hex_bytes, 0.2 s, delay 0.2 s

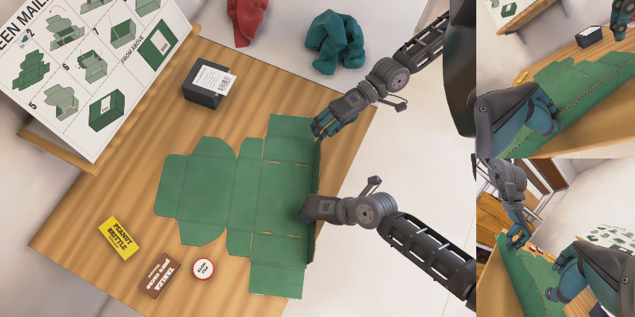R 197 1016 542, -49 83 -28, -69 -56 -46, 37, tips 15 21 124, 21 73 126, 4 73 126, -12 74 122. L 157 1081 346, -4 100 9, 97 6 -25, 0, tips 15 -38 124, 21 -51 126, 5 -50 124, -13 -48 122. Base. Camera 1138, -4 91 42, 100 4 0

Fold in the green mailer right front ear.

80D7358F87A47FA8259CD8008008008008008008008008008008008007FB7F9805800800800FFF800800800800800800800800800800800800800800800
